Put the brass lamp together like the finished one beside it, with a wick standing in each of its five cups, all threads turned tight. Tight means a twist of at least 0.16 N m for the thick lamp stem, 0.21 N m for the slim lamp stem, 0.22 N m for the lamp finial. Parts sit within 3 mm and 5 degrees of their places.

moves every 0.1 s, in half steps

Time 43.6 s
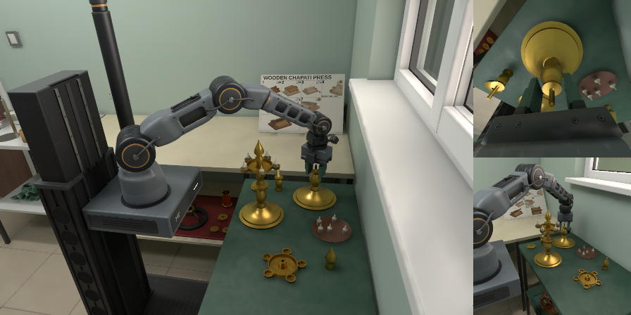C528 R558664516499600499583500445039e484576496

R500500500500382500500
R500500500500382500500
R500500500500382500500
R500500500500382500500
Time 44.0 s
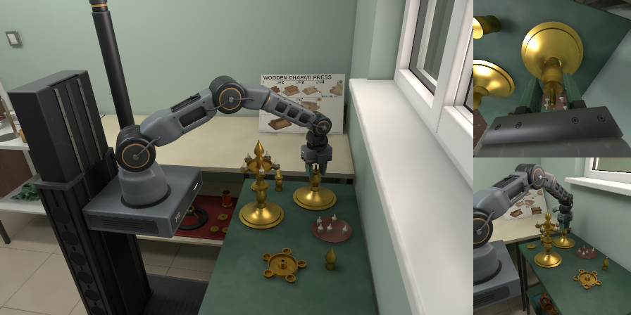C528 R558664516500600500595500531039e484576496

R500500500500382500500
R500500500500382500500
R500500500500382500500
R500500500500380500500
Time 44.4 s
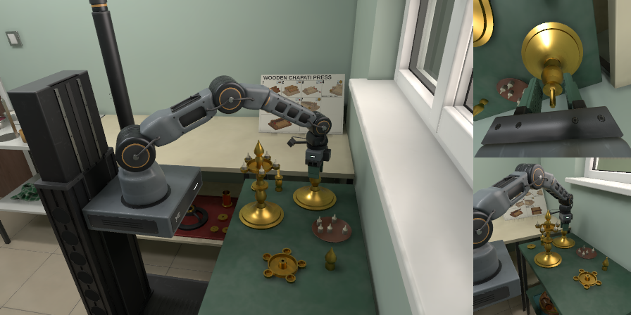C528 R558664516500600500535500594039e484576496

R500500500500382500500
R500500500500382500500
R500500500500382500500
R500500500500382500500
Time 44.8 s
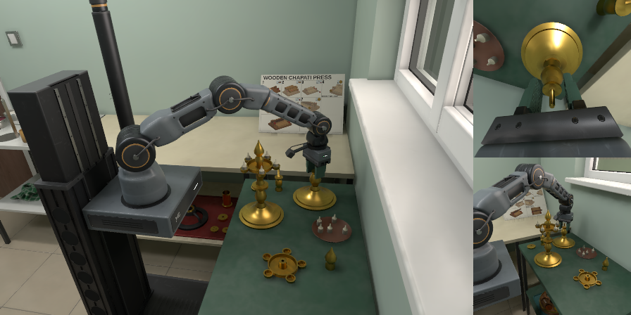C528 R558664516500600500449500586039e484576496

R500500498500382500500
R500500498500382500500
R500500500498382500500
R500500500498382500500
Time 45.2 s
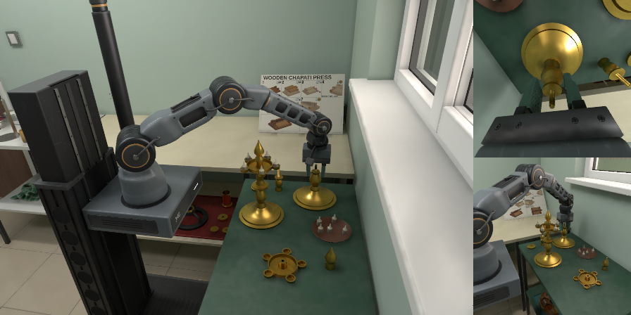C528 R558664516499600499401499513039e484577496

R500498500500382500500
R500498500500382500500
R500500500500382500500
R500500500500382500500
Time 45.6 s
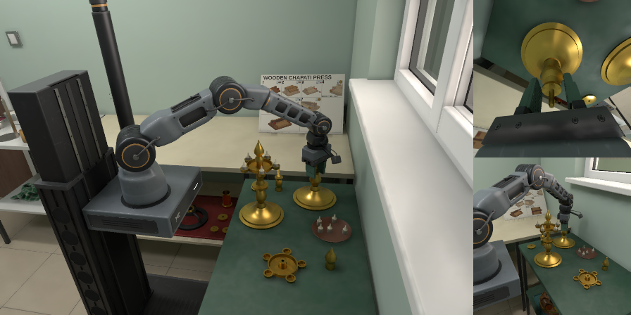C528 R558664516499600499427499431039e484577496

R500500500500386500500
R500500500500408500500
R500500500500438500483
R500500500500468500500
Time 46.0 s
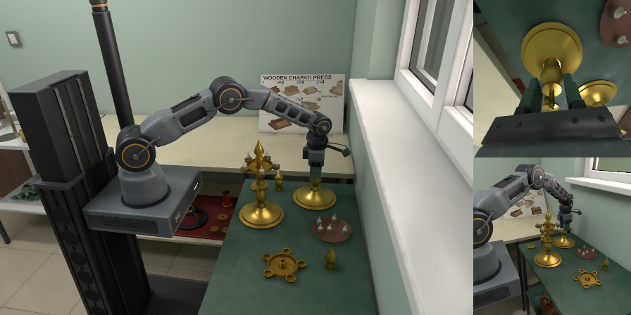C528 R558664516499600499480499402039e484577496

hold
hold
R500500500502500500500
hold
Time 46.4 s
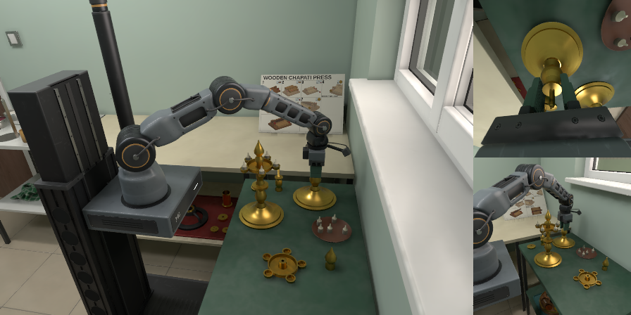C528 R558664516499600500481500402029e484577496

R500500498500500500500
hold
R500500498500508500500
R500500500500550500490
R500500500500594500500
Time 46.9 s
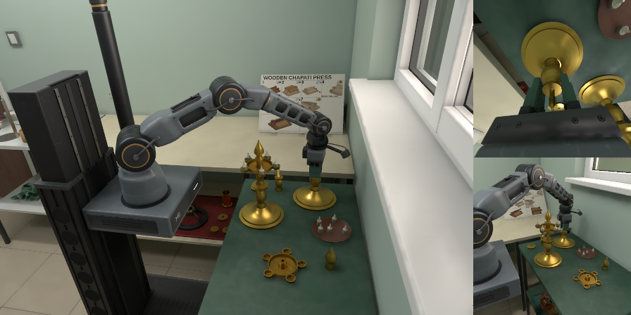C528 R558664516499600500457500410029e484577496

R500500500500614500500
R500500498500618500500
R498500498500618500500
R498500498500620500500
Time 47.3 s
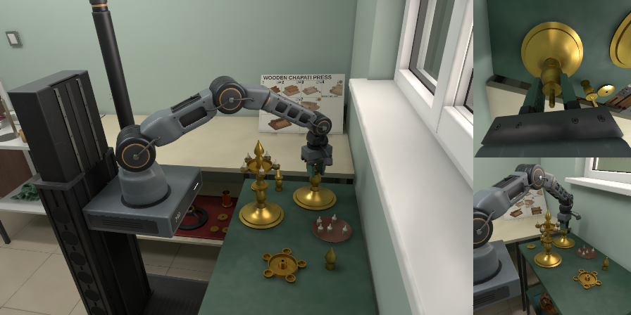C528 R558664516500600500403500477029e484577496

R498500498500620500500
R498500498500618500500
R498500498500618500500
R498500498500618500500
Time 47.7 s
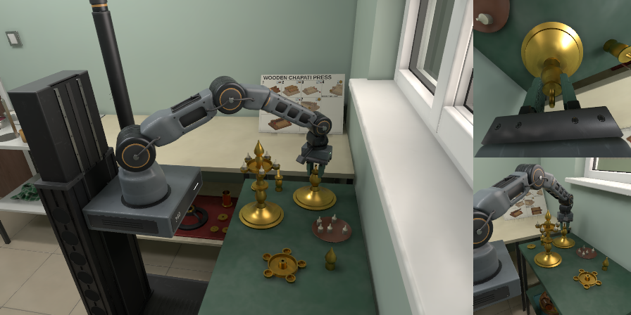C528 R558664516500600500422500562029e484577496

R498500498500618500500
R498500498500618500500
R498500498500620500500
R498500500500618500500
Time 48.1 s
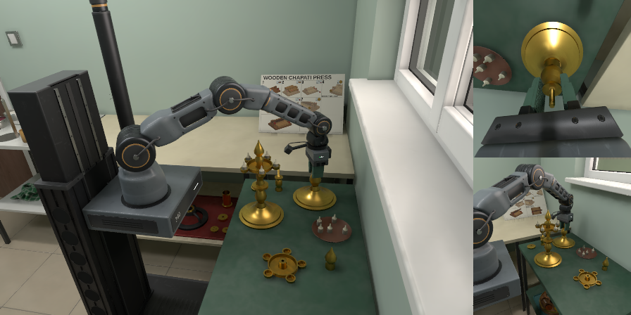C528 R558664516500600500499500600029e484577496

R498500500500618500500
R498500500500620500500
R498500500500620500500
R498500500502618500500
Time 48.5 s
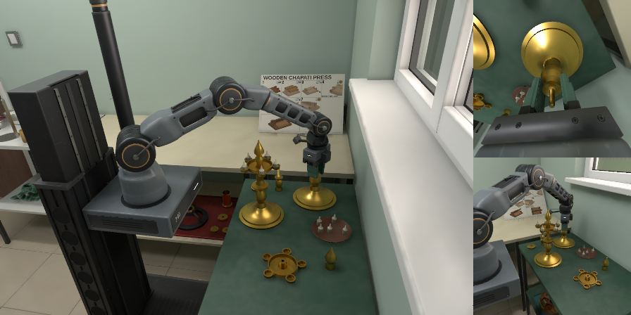C528 R558664516499600499578501563029e484577496

R498500500500618500500
R498500500500616500500
R498500500500614500500
R498500500500602500500
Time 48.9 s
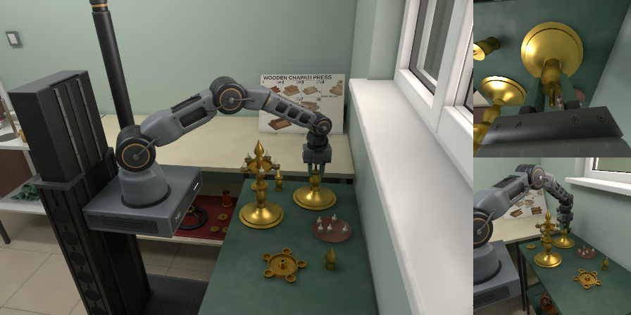C528 R558664516499600500598501483029e484577496

R498500500500564500500
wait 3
R498500500500502500515
hold
hold
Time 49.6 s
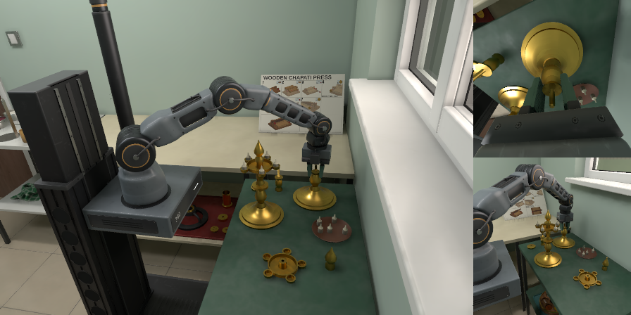C528 R558664516499600500594500466030e484577496

hold
hold
hold
R500490500500490498500
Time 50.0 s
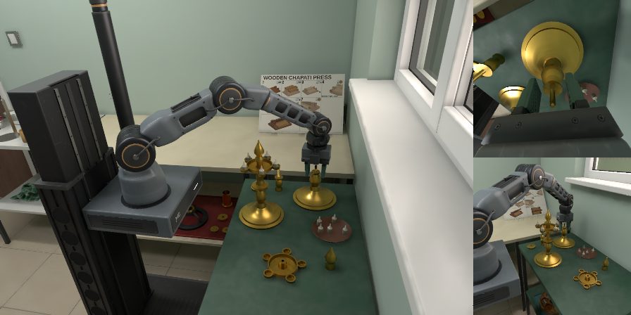C528 R557664516499600500594500465045e484577496

R500472500499470496500
R500464500497452493500
R500468502496436491500
R498474502493426493500
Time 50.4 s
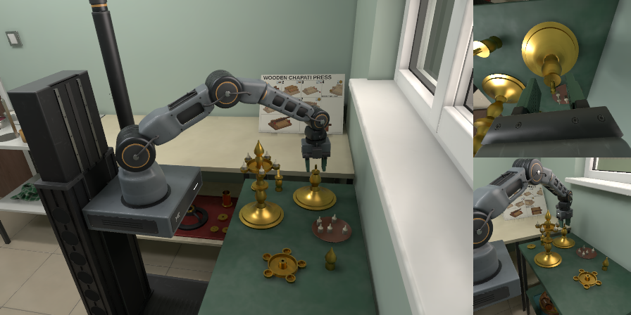C528 R557658516505600499600495498045e481571496

R497476504493426493500
R495478507491426492500
R490478508489426492500
R488480510489426492500
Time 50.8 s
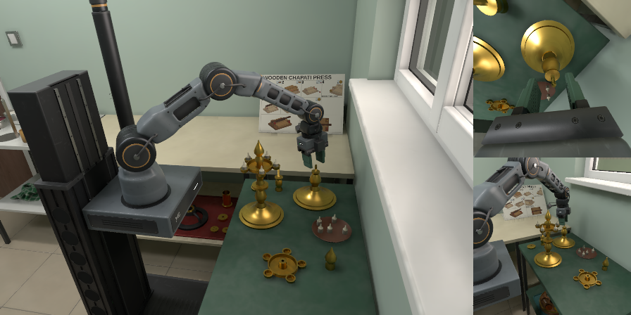C528 R556653517512599497584492553045e478565497

R484484511487426492500
R479488516485426493500
R476490520483428493500
R472494521483426493527
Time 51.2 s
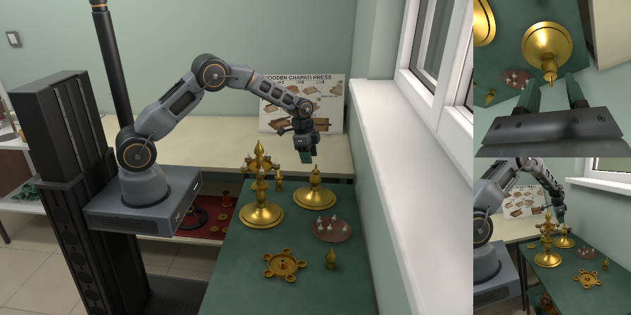C528 R552650521520598495542496591045e473559498

R467500525481428494500
R465504526479428494500
R464508528479428494500
R460512527476428496500
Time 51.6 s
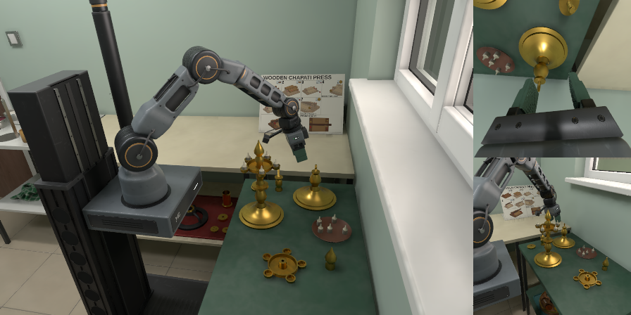C528 R545650526527596494495508600055e467554501

R460514527474430495500
R458514529474430495500
R456516529472430497500
R457520525472432497500
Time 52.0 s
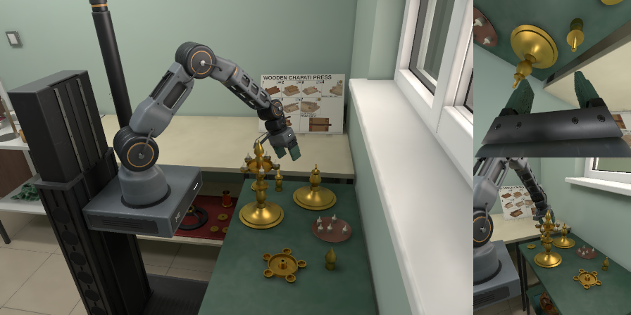C528 R535654533535593492440529574072e462551505

R457522525470432497500
R458524521468432496500
R458526519468434496500
R457528515468434496500
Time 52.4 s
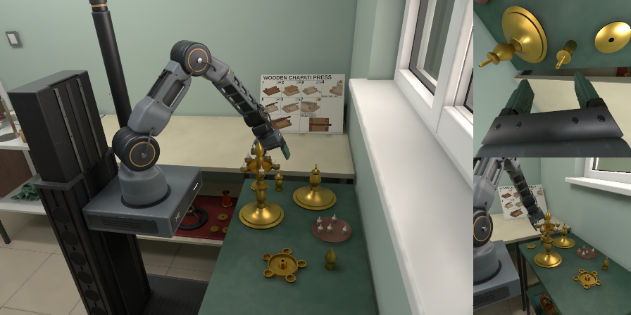C528 R526659537542590490414543526072e459551509

R458528509466434498500
R460530505464434498500
R463532501462436497500
R464534498462436497500
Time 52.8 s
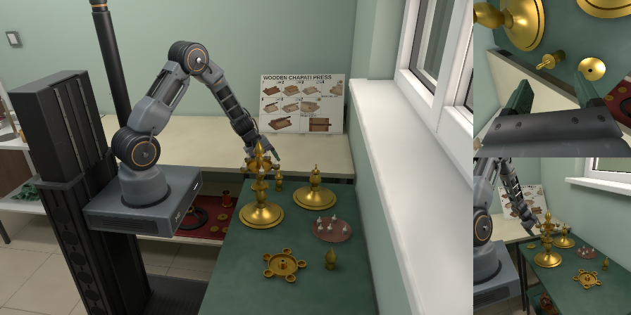C528 R517666539549586489416544469072e456552513

R469532494460436499500
R474528495458436498500
R478524496458438498500
R483522495458442498500
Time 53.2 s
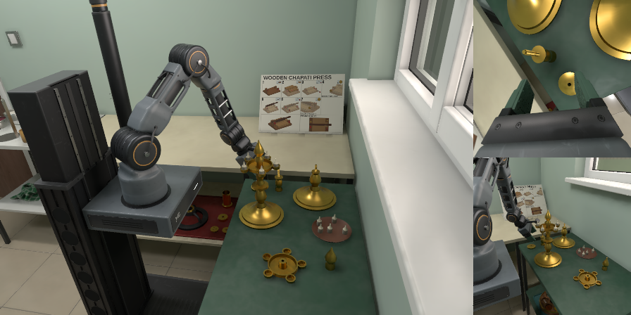C528 R511672538556582488444527422072e456554518

R491518496460446499500
R494514497465454500500
R498510498474466499500
R500508500484478499500
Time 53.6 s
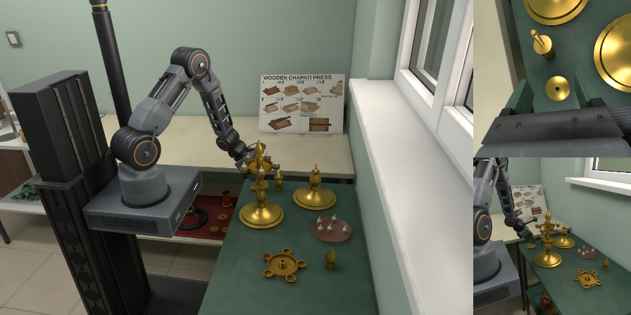C528 R509675537560579488473506404072e457557520

R500506500492490499500
R500504500496496499500
R500502500
hold
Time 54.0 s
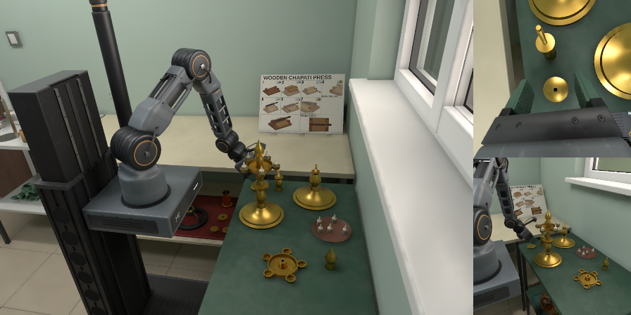C528 R509676537561578488481500402072e457558521

hold
R500518500
R500538500
R500544498
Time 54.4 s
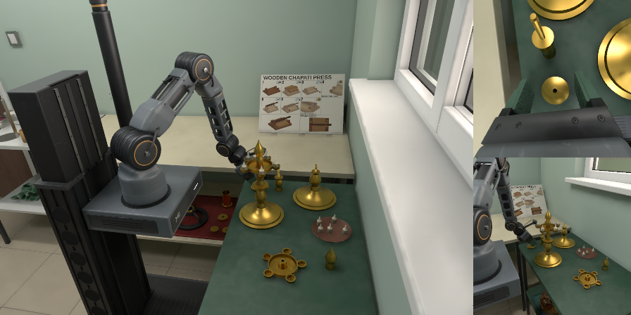C528 R509682537561578488481500402072e459561523

R498540498
R500526500
R500512500
hold
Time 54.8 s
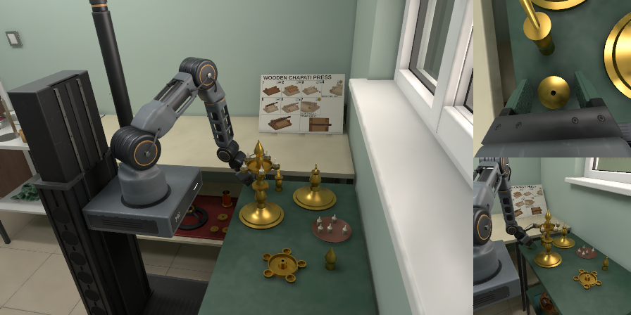C528 R509687537561578488480500402072e461566525

R500500500
hold
R500500500500500500460
R500500500500500500460
R500500500500500500460
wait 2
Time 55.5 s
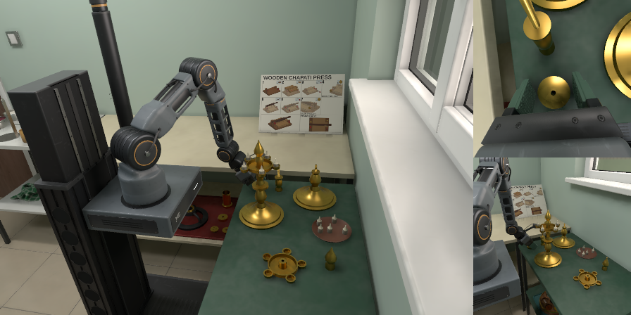C528 R509687537561578488480500402060e461566525

R500500500500500500460
R500500500500500500460
R500500500500500500490
R502486498500500500490
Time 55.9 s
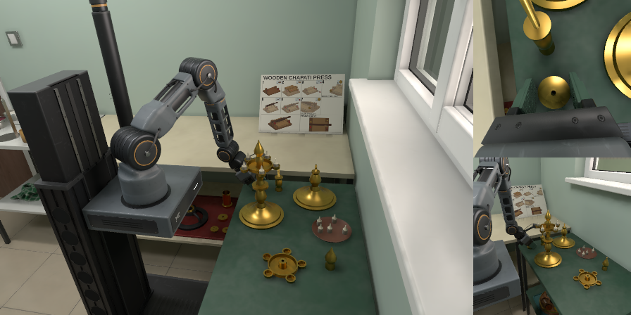C528 R509687537561578488480500402056e461566525

R505464495500500500490
R513440484500502500500
R523420472500504500500
R537410466500504500500
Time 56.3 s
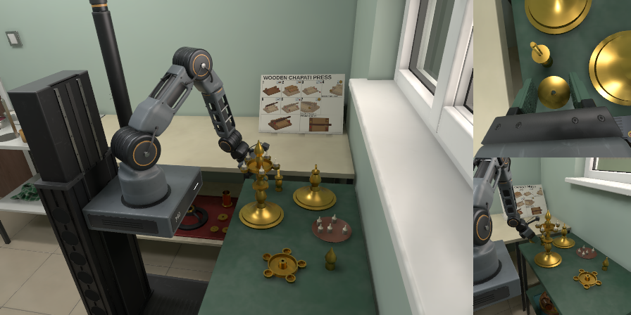C528 R513672533561578487479500402056e458557518

R543412463498504500500
R553416465498504502500
R563422469
R572430472500504500500
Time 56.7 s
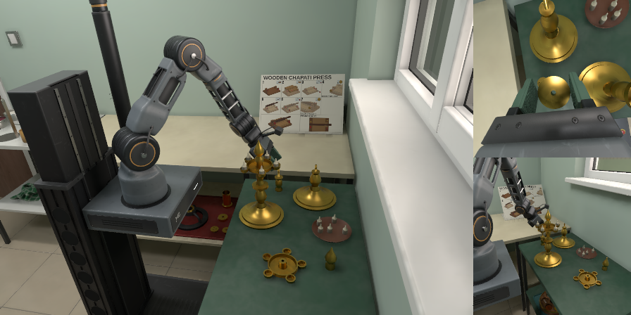C528 R524656526560579485477499403056e455547506

R582440474
R590452476500504500500
R596464475500504498500
R592478474500504498500
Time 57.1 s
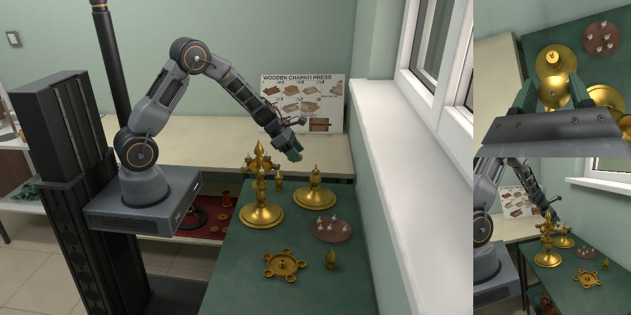C528 R546645520560578483473500404056e459547501

R586490473
R572500474500502500500
R550506481
R531508487498502498500
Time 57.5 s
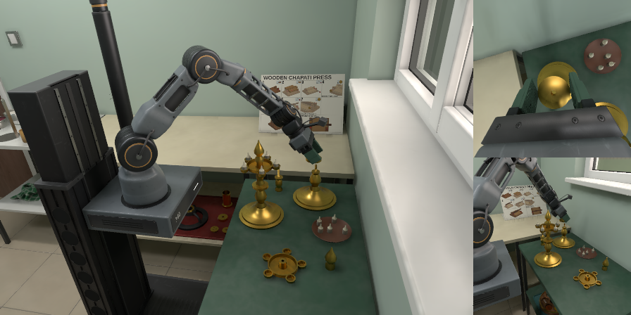C528 R560646515559578482471500404056e468554499

R515508495
R507506497
R500504500
R498502500
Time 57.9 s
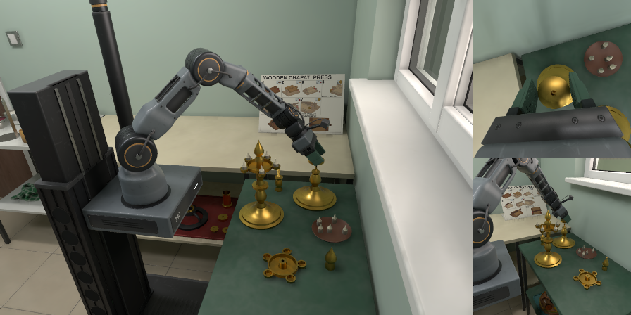C528 R561647515560578481471500404056e469555499

hold
hold
R500500500
hold
R500502500
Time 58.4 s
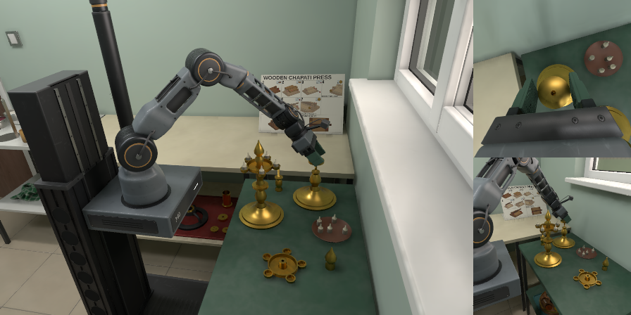C528 R561648515560578481471499404056e469556499

R500504500
R500508500
R500508500
R500508500
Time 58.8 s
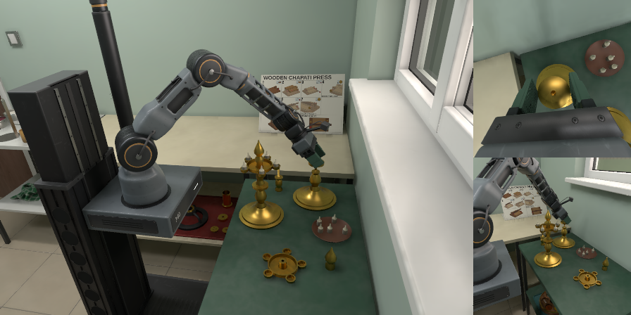C528 R561650515560578481471499404056e470557499

R500508500
R498510500
R500510500
R498510500
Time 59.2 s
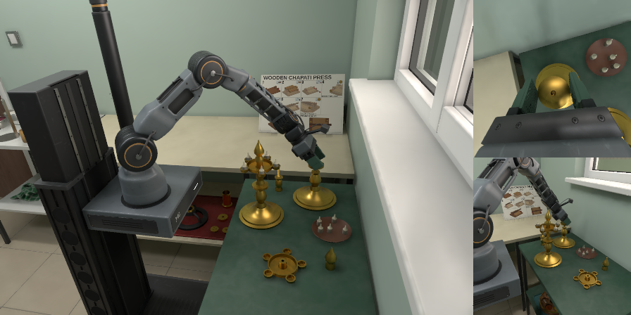C528 R561652515560578481471499404056e471558500

R500510500
R500510500
R500508500
R498508500
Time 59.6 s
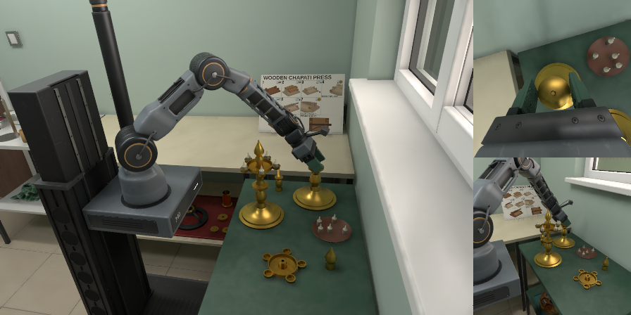C528 R561654515560578481471499404056e472559500

R498508500
R500510500
R500510500
R500506500
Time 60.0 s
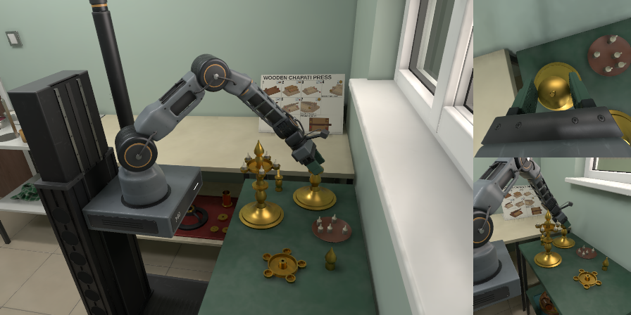C528 R561657515560578481471500404056e473560501

hold
hold
R500502500500500500515
hold
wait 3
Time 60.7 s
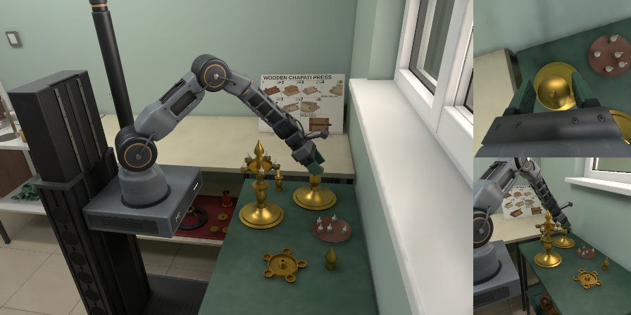C528 R561657515560578481471500404068e473560501

hold
hold
hold
R489496502501498506500
R474490508501496516500
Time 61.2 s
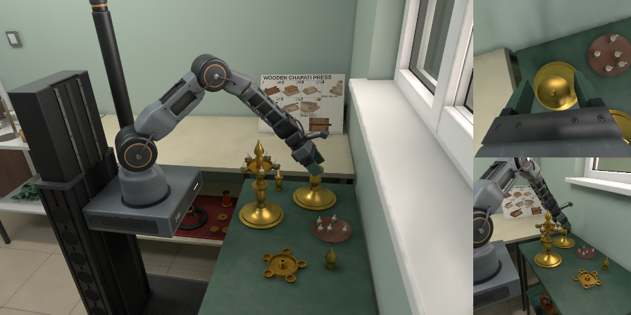C528 R560657515559579482471499404071e473560500

R450486515502492523500
R424492527503488529500
R416498538504488533476
R421504545504486533500
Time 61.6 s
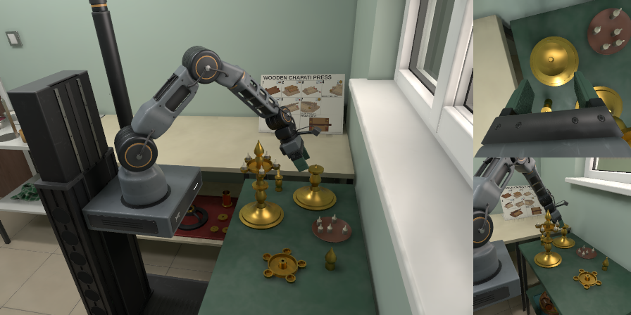C528 R546655520542590487479496402071e467554501

R430510548504486533500
R438516548506486536500
R447522543506486536500
R451528536506486534500
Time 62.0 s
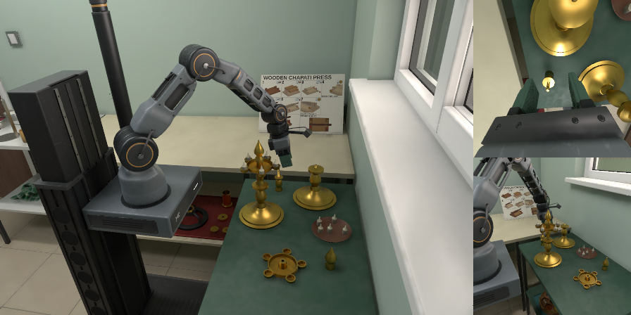C528 R534657529523597493489496401054e465554504

R459528525507486530500
R473522515508488526500
R487516506507492519500
R496510501
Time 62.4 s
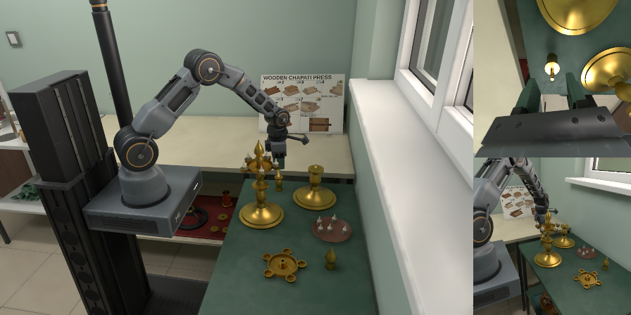C528 R526663534501600500500500400047e468557505

R498506500
R498502500500500502500
hold
hold
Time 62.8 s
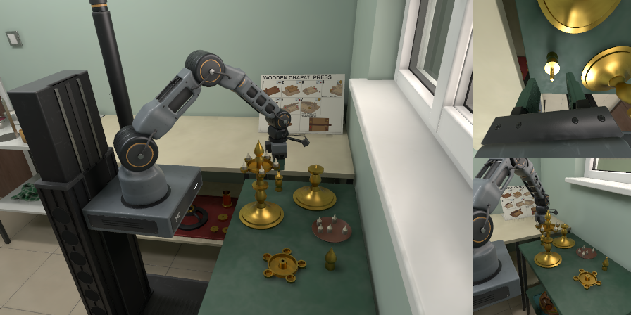C528 R526663534499600500500500400047e469558505

hold
R502522500
R502542498
R502554498
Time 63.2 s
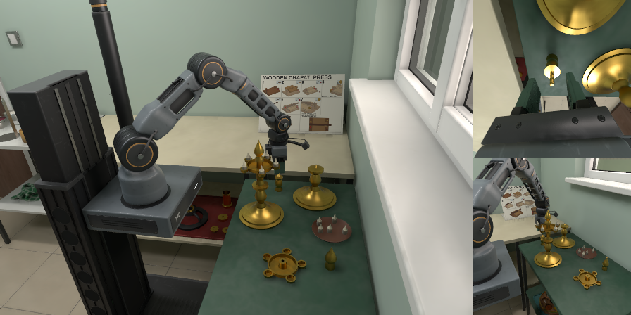C528 R526668534499600500500500400047e471561506

R500556500
R500552500
R500540500
R500524500
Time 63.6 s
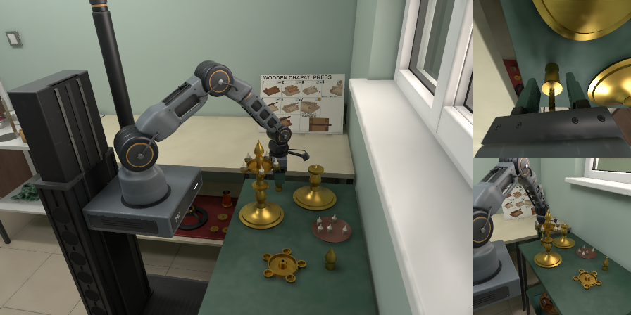C528 R526678534499600500500500400047e475567508

R500510500
hold
hold
R500500500500500498460
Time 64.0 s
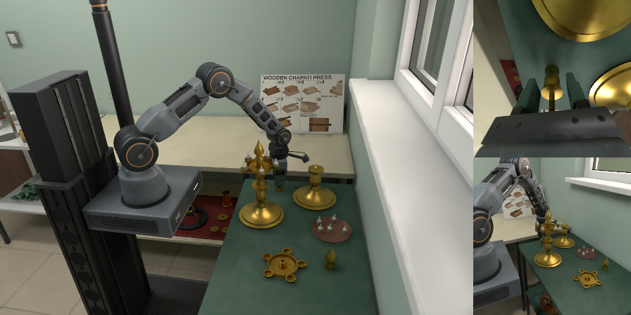C528 R526680534499600500500500400047e475568508

R500500500500500498460
R500500500500500500460
hold
R500500500500500500460
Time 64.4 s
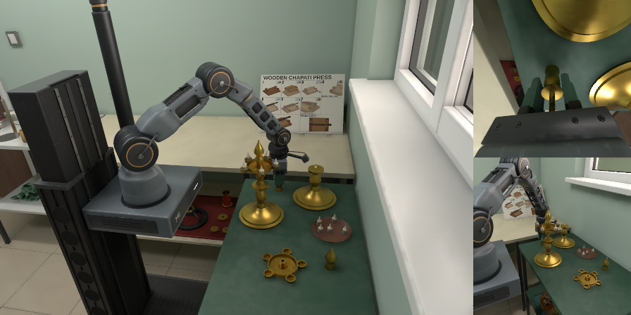C528 R526680534500600500500500400032e475568508

hold
hold
hold
R502486498
R507464495
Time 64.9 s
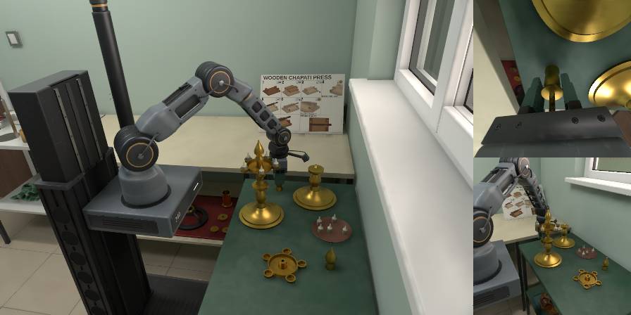C528 R526680534500600500500500400031e475567508

R519438487500502500500
R534416480500504502500
R547406474500506502500
R554406471
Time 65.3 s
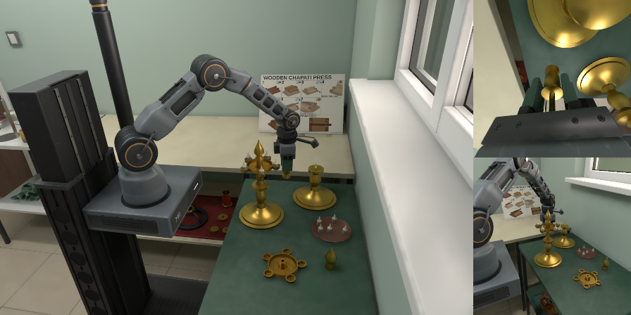C528 R535661529499600500497500400031e472561503

R556410472498504500500
R560412470498506500500
R563426467500506500500
R566442461500504498500
